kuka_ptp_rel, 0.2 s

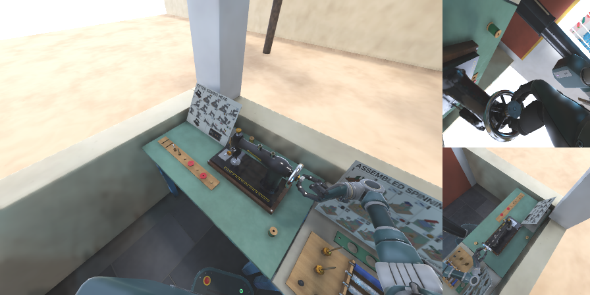R joints 29 40 -22 49 128 -107 157, 512 -240 229, 50 86 0, -86 50 -11, 32, tips 14 23 124, 25 69 125, 7 70 125, -10 42 56, -22 42 51. Torso joints 839. Base. Head 13 49. Camera 130 13 798, 64 15 -75, 22 -98 0

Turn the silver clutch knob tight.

PTP_REL {A1 -0.45, A2 0.43, A3 0.20, A4 1.15, A5 -0.61, A6 0.67, A7 -1.32}
GRIP(16.8)
SET_thumb({thumb_x -2.0, thumb_y -12.1, thumb_z 3.4})
SET_index({index_x 0.4, index_y 4.0, index_z 0.5})
SET_middle({middle_x 0.1, middle_y 4.8, middle_z 1.7})
SET_ring({ring_x 0.4, ring_y 1.1, ring_z -0.8})
